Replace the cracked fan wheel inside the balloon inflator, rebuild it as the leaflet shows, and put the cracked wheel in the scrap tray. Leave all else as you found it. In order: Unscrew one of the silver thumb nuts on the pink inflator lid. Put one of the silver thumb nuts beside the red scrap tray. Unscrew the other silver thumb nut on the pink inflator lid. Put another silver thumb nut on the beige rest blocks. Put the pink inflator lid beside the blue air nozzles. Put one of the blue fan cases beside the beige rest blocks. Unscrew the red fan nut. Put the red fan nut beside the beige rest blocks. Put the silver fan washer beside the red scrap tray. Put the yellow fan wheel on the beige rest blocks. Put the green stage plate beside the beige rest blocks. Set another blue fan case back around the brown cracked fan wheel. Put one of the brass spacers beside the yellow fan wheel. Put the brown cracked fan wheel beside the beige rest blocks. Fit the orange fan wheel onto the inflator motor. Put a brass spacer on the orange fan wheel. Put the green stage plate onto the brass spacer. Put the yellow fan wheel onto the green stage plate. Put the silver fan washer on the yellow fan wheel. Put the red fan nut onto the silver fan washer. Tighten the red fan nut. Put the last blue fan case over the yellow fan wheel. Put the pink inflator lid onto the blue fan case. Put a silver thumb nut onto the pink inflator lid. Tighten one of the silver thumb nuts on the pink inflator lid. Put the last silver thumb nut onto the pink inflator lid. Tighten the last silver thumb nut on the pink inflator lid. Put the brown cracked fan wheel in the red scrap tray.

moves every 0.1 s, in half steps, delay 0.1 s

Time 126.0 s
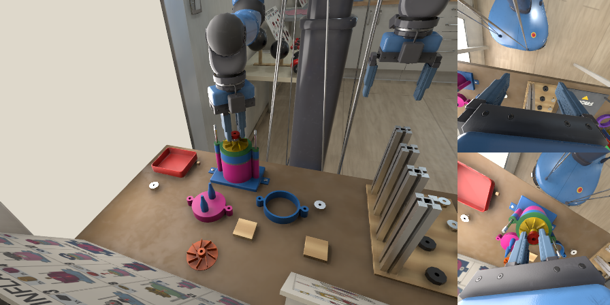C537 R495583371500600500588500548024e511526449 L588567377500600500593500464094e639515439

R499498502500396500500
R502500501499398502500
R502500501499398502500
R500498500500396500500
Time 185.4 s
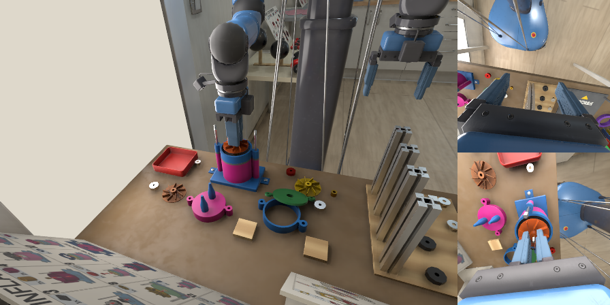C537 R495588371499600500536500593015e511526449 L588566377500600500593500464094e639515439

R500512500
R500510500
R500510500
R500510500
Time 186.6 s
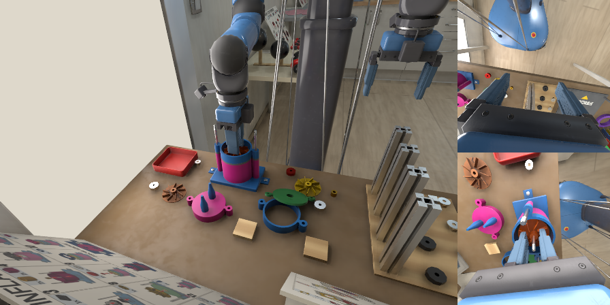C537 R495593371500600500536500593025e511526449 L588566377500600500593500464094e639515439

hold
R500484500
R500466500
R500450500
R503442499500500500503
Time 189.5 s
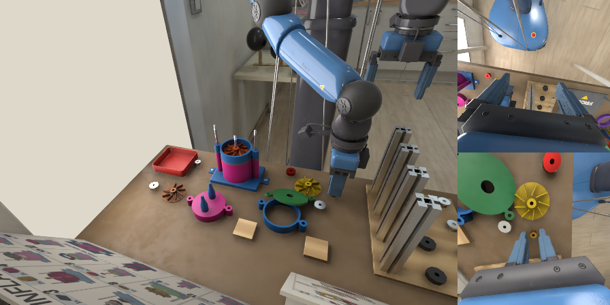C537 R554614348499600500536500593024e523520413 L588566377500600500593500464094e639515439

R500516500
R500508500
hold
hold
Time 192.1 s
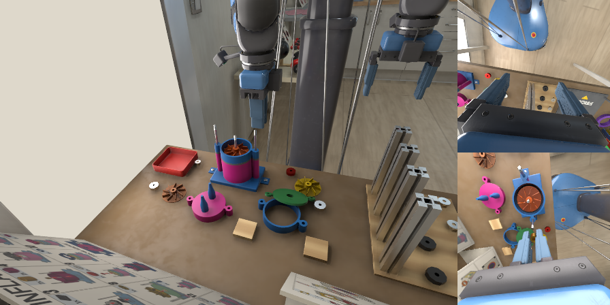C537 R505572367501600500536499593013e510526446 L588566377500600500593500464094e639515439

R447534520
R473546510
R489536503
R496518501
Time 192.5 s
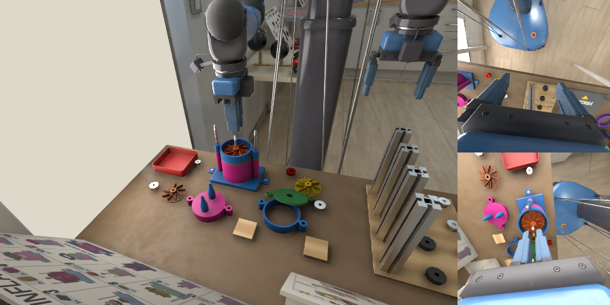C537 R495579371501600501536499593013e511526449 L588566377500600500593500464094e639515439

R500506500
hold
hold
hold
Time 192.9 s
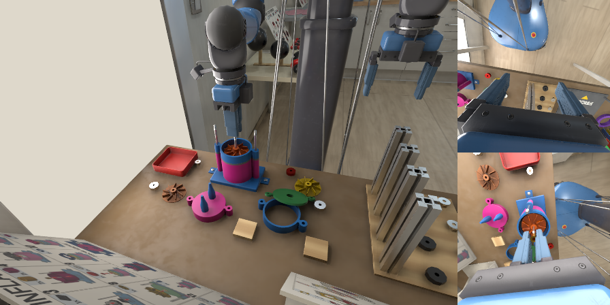C537 R495581371500600500536499593013e511526449 L588566377500600500593500464094e639515439

R500500500
R498502499
R498504499
R500506500
R500506500499500502500
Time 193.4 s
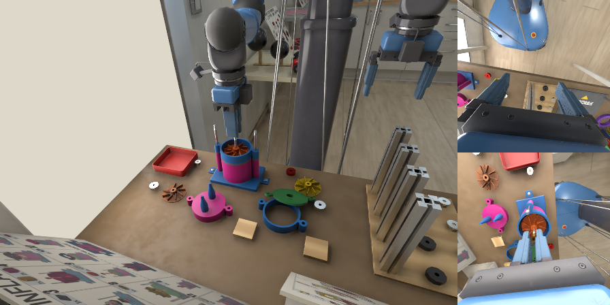C537 R495581371500600501536499593013e511526449 L588566377500600500593500464094e639515439

R500506500499500504500
R502506501501500504500
R502508501504500508500
R503508499503500509500
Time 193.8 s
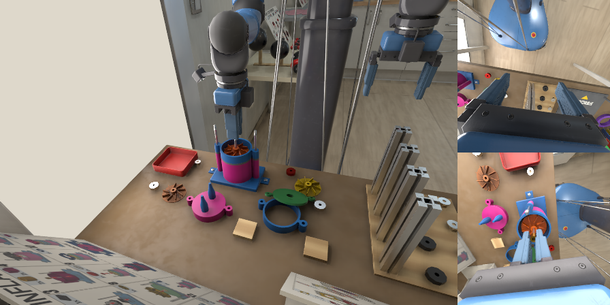C537 R495583371496600501536500593013e510526449 L588566377500600500593500464094e639515439

R503508499502500507500
R500510500
R498510499499500497500
R498510499497500491500
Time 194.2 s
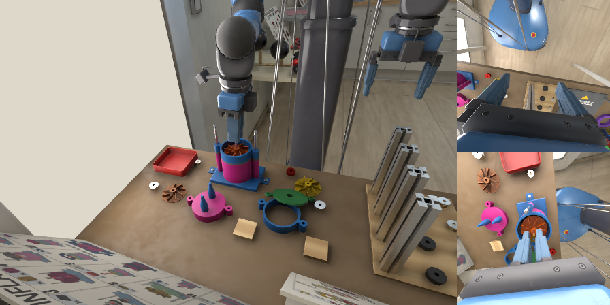C537 R495585371494600502536500593013e510526449 L588566377500600500593500464094e639515439

R499510502496500488500
R497508501496500492500
R497510501
R500512500
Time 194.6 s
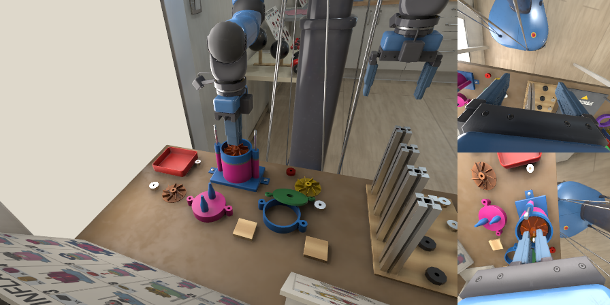C537 R495588371500600500536500593013e511526449 L588566377500600500593500464094e639515439

R502510501
R500510500
R500510500
R500510500
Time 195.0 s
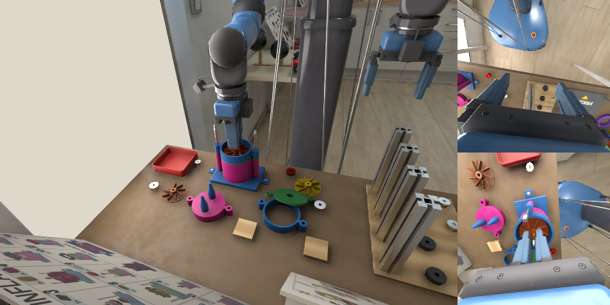C537 R495590371500600500536500593013e511526449 L588566377500600500593500464094e639515439

R500510500500500500514
R500506500500500500510
hold
hold
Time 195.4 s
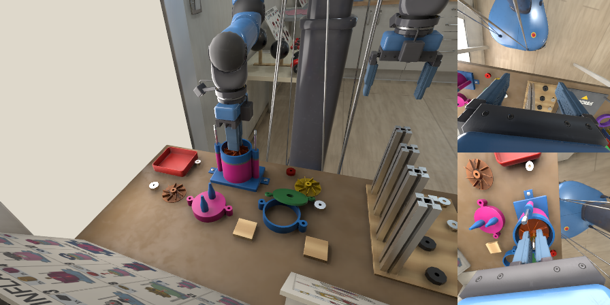C537 R495591371500600500536500593025e511526449 L588566377500600500593500464094e639515439

hold
hold
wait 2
R500486500
R500470500
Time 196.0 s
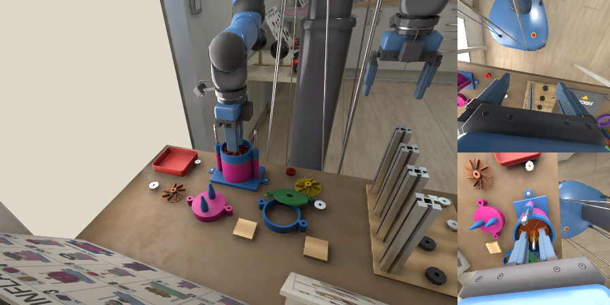C537 R495590371500600500536500593023e511526449 L588566377500600500593500464094e639515439

R500452500
R502442501501504498540
R510446495499520496540
R521456486499542491540
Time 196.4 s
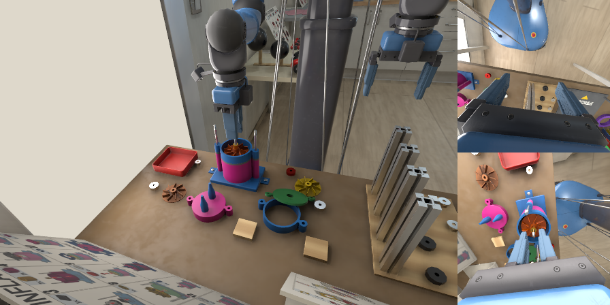C537 R496579371501600499542500591029e511526449 L588566377500600500593500464094e639515439

R540468473494570485540
R558478460490590480540
R563490456487596481536
R563500456484596484500
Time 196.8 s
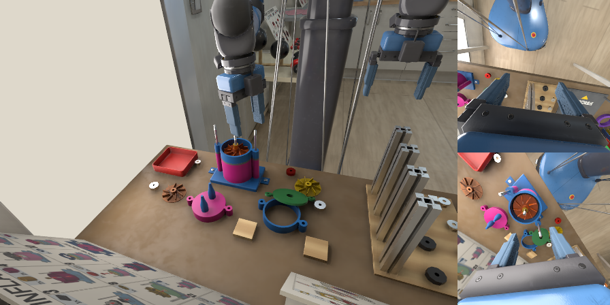C537 R507574363510599489587497549075e510526448 L588566377500600500593500464094e639515439

R558514458481592487500
R552522458480588491500
R546530463481584494500
R538536468480580497500
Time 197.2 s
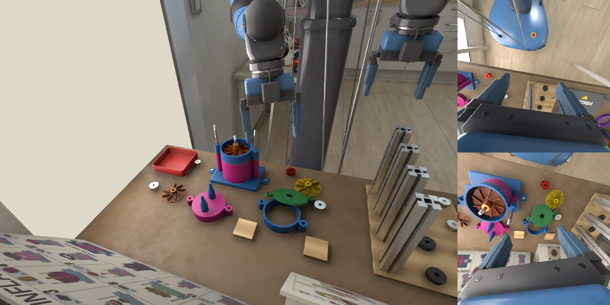C537 R519578354502595470599493485094e508526451 L588566377500600500593500464094e639515439

R532544473480576502500
R529554476484566503500
R526562479487550502500
R520568484493526502500
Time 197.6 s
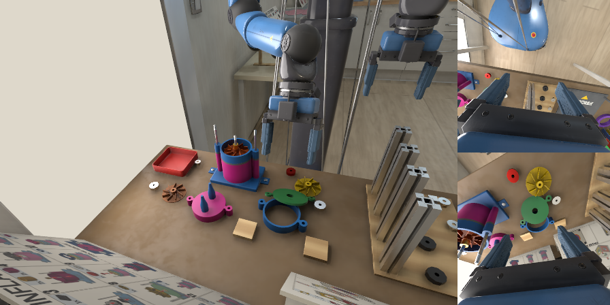C537 R525590349484591462580490440094e508526445 L588566377500600500593500464094e639515439

R514568490
R508558496
R504548499
R502534501
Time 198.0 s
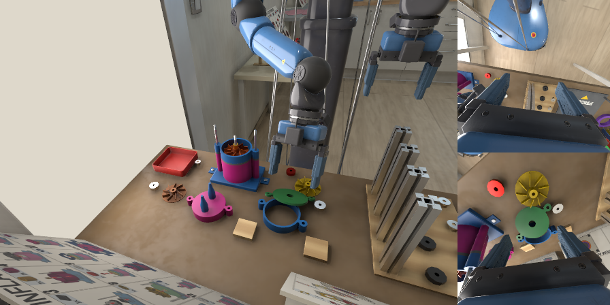C537 R527603347482591462578490438094e510526440 L588566377500600500593500464094e639515439

R500522500
hold
R500502500
hold
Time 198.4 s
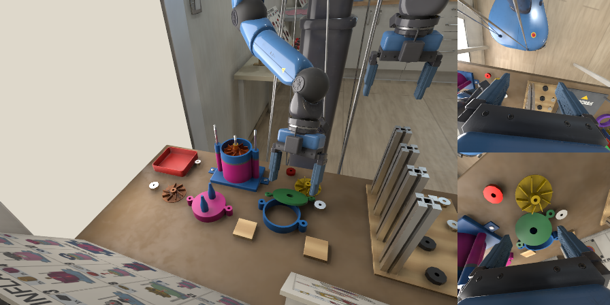C537 R527606347482591462578490438094e511526439 L588566377500600500593500464094e639515439

R499500502
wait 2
R500502500
R497512495
R494520492501502498500
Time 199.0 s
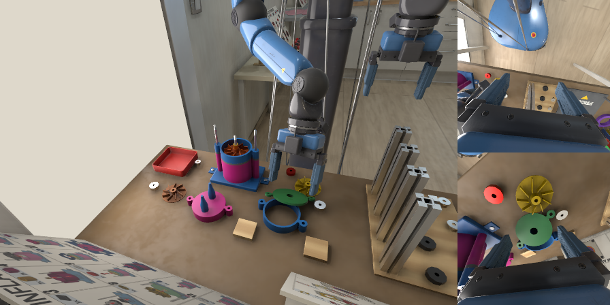C537 R527608347482591462578490438094e511526439 L588566377500600500593500464094e639515439

R492522491
R494520492
R498516493
R499510497
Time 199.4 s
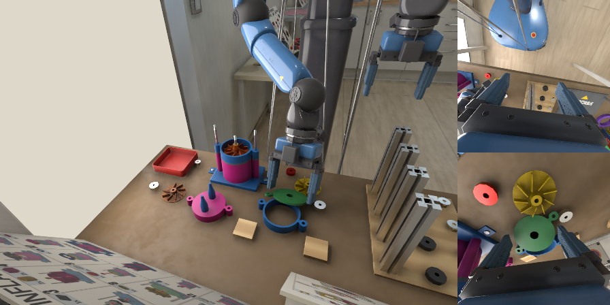C537 R526612345483591463577489437094e512526436 L588566377500600500593500464094e639515439

R499504497
hold
R500500500
R500500500500500500486
R500500500
hold
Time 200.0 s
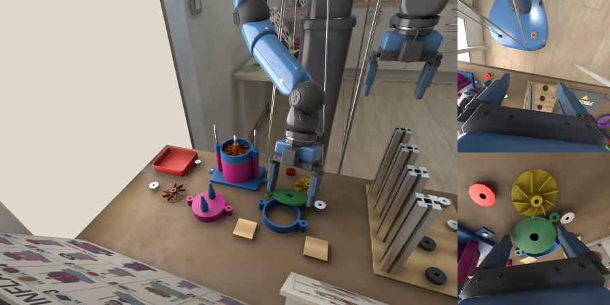C537 R526613345483591463577489437094e512526435 L588566377500600500593500464094e639515439

hold
hold
hold
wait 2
R498496499
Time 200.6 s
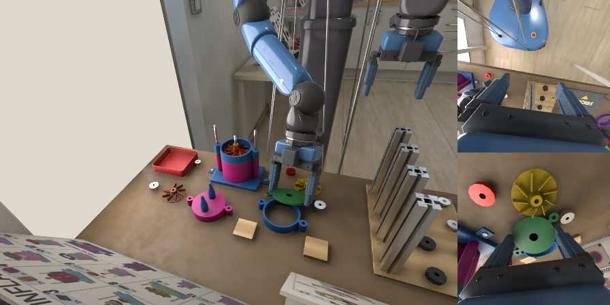C537 R526613345483591463577489437083e512526435 L588566377500600500593500464094e639515439

R496490499
R495482496
R495474496503502499500
R496452501508506496500
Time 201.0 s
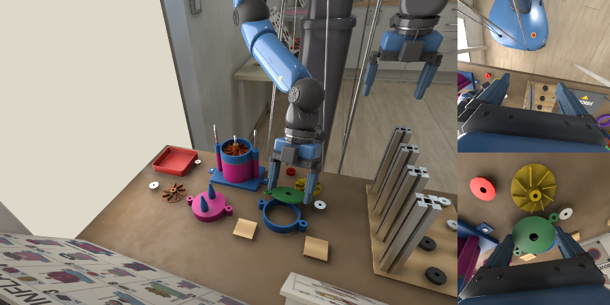C537 R525609344483591463577489437083e511526436 L588566377500600500593500464094e639515439

R495426503511510493500
R492414504516516489500
R492412506523522487500
R492412506526524485500
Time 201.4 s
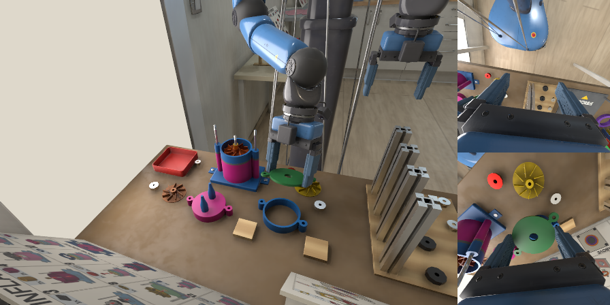C537 R523592345487596476568492427083e511526436 L588566377500600500593500464094e639515439

R491414508524522485500
R479418520524520485500
R463428536522520484500
R445452551515514488500
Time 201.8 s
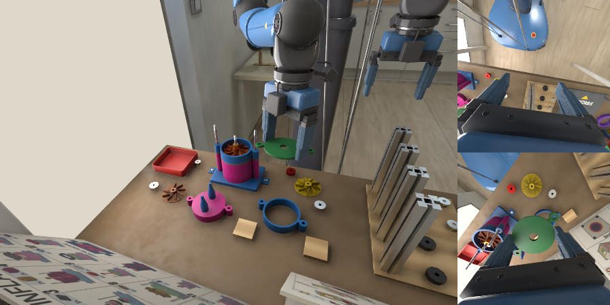C537 R519574349496600495555497417083e511526431 L588566377500600500593500464094e639515439

R430476565508508494500
R424494572505504497500
R426502570504502499500
R436506559
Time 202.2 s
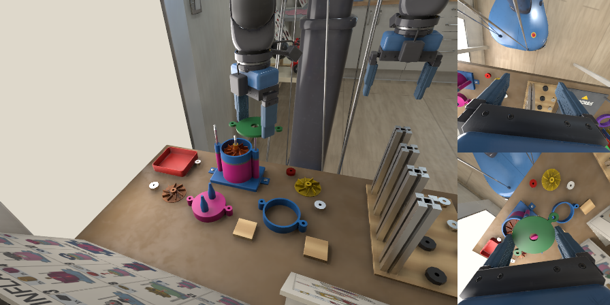C537 R503571364500600499552499415083e509526443 L588566377500600500593500464094e638515439

R449510546
R469518530
R487522515
R494514504
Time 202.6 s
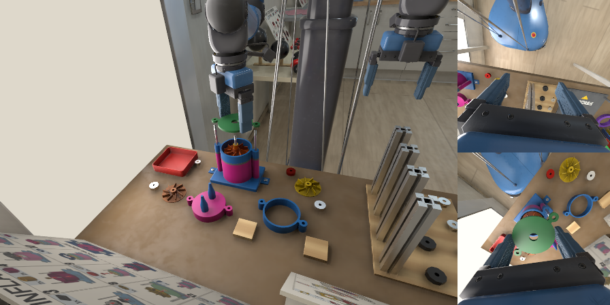C537 R495575371499600500552500415083e511526449 L588566377500600500593500464094e639515439

hold
hold
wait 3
R501502498
R501506498500502500500
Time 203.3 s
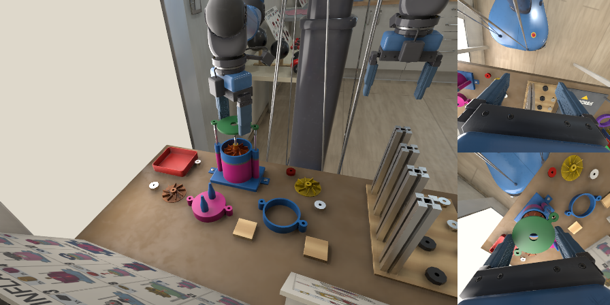C537 R495575371499600500552500415083e511526449 L588566377500600500593500464094e639515439

R500508500
R500510500
R500510500
R500510500
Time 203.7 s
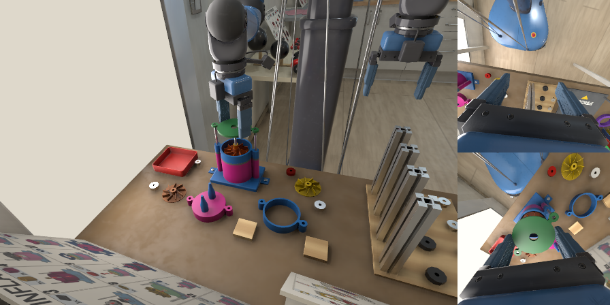C537 R495577371499600500551500414083e511526449 L588566377500600500593500464094e639515439

R500510500
R500512500
R499512502
R501510503
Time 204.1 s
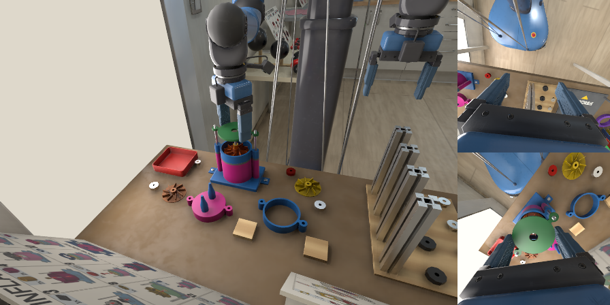C537 R495580371499600500551500414083e511526449 L588566377500600500593500464094e639515439

R500510500
R500510500
R500510500
R500510500
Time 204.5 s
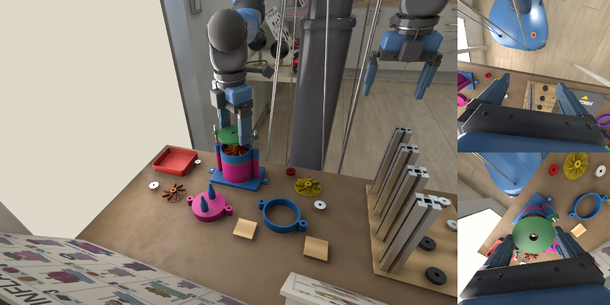C537 R495583371499600500551500414083e511526449 L588566377500600500593500464094e639515439

R500510500
R500510500
R500512500
R500512500
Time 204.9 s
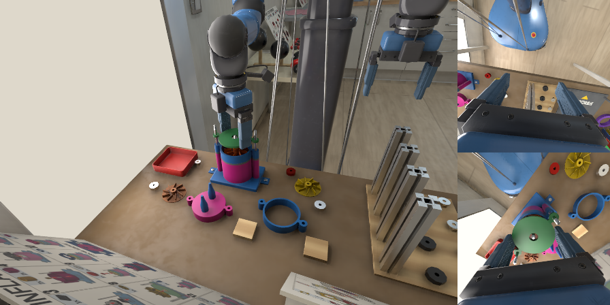C537 R495585371499600500551500414083e511526449 L588566377500600500593500464094e639515439

R500510500
R500510500
R500510500
R502510501
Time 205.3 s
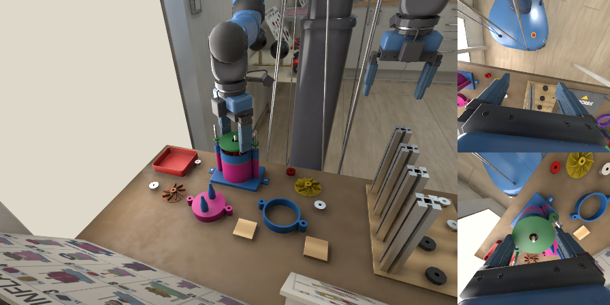C537 R495588371499600500551500414083e511526449 L588566377500600500593500464094e639515439

R500510500
R500510500
R500510500
R500510500
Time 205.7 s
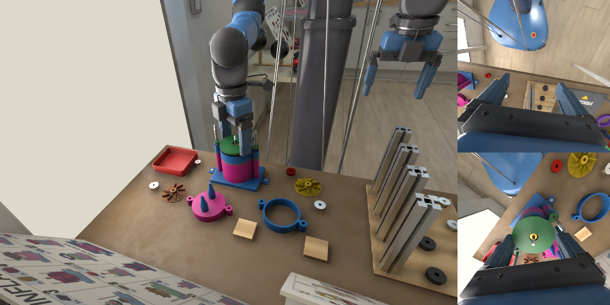C537 R495590371499600500551500414083e511526449 L588566377500600500593500464094e639515439

R500510500500500500514
hold
hold
hold
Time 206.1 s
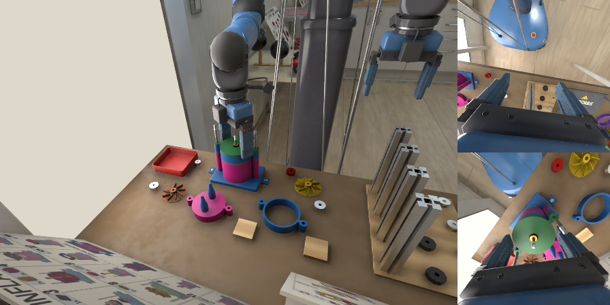C537 R495591371499600500551500414094e511526449 L588566377500600500593500464094e639515439

hold
hold
R500484500
R500466500
R504454499
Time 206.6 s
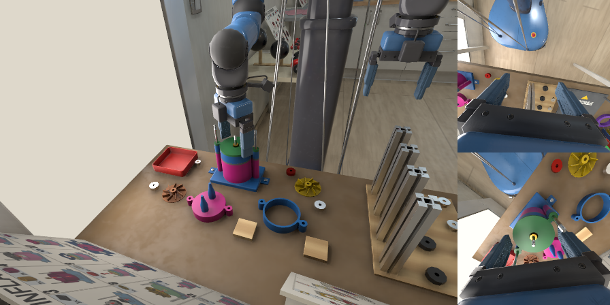C537 R495588371499600500551500414094e511526449 L588566377500600500593500464094e639515439

R511446497
R526442492
R539442485500496500460
R553452480500480500460
